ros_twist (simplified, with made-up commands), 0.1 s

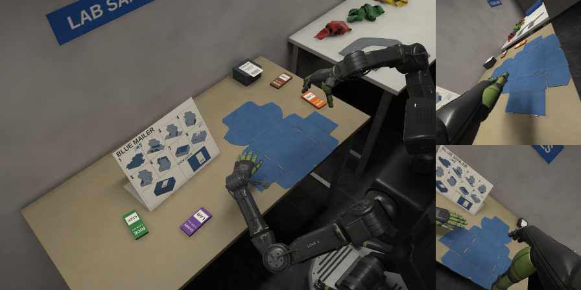R 427 6 1253, 0 0 -100, 100 0 0, 96, tips 15 -12 123, 21 106 124, 4 106 125, -13 107 122, -28 104 102. L 521 266 924, 13 -19 -97, -52 82 -23, 28, tips 56 -104 75, 26 -140 101, 4 -153 102, -18 -145 97, -39 -120 89. Base. Camera -117 914 2186, 51 -40 -76, -68 -73 -7

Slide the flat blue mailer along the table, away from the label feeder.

right_twist: {linear: {x: 0.000, y: 0.000, z: 0.000}, angular: {x: 0.00, y: 0.00, z: 0.00}}
right_gripper: {position: 0.096}
right_thumb: {thumb_x: 0.000, thumb_y: 0.000, thumb_z: 0.000}
right_index: {index_x: 0.000, index_y: 0.000, index_z: 0.000}
right_middle: {middle_x: 0.000, middle_y: 0.000, middle_z: 0.000}
right_ring: {ring_x: 0.000, ring_y: 0.000, ring_z: 0.000}
right_little: {little_x: 0.000, little_y: 0.000, little_z: 0.000}
left_twist: {linear: {x: -0.013, y: -0.011, z: -0.089}, angular: {x: -0.14, y: -0.03, z: -0.02}}
left_gripper: {position: 0.028}
left_thumb: {thumb_x: 0.000, thumb_y: 0.000, thumb_z: 0.000}
left_index: {index_x: 0.000, index_y: 0.000, index_z: 0.000}
left_middle: {middle_x: 0.000, middle_y: 0.000, middle_z: 0.000}
left_ring: {ring_x: 0.000, ring_y: 0.000, ring_z: 0.000}
left_little: {little_x: 0.000, little_y: 0.000, little_z: 0.000}
cmd_vel: {linear: {x: 0.000, y: 0.000}, angular: {z: 0.00}}
